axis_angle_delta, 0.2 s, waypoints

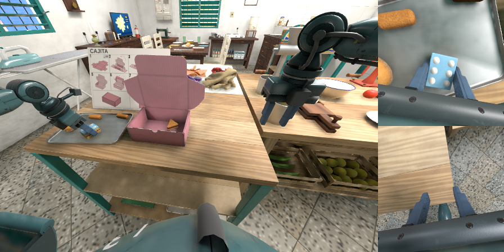R 438 -201 962, 1 0 -100, 0 -100 0, 45. L 447 464 841, 29 -13 -95, -41 -91 0, 44. Base. Camera 114 10 1189, 76 9 -64, 12 -99 0

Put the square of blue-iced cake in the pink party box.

left position: 0.0 0.0 0.0; gripper: 4.1
base: 0.0 0.0 0.0
